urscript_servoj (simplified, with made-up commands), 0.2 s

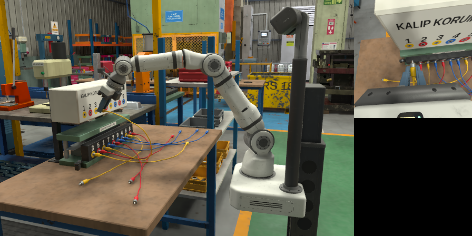R joints -21 28 68 -16 56 31, 733 198 1123, 54 -4 -84, -8 -100 0, 14. Torso joints 402. Base. Camera 54 1419 1381, 26 -94 -22, -96 -26 -1
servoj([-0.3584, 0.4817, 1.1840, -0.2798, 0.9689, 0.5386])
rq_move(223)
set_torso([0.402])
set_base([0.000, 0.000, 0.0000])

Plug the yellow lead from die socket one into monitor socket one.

servoj([-0.3518, 0.5418, 1.1368, -0.2715, 0.9520, 0.5177])
rq_move(255)
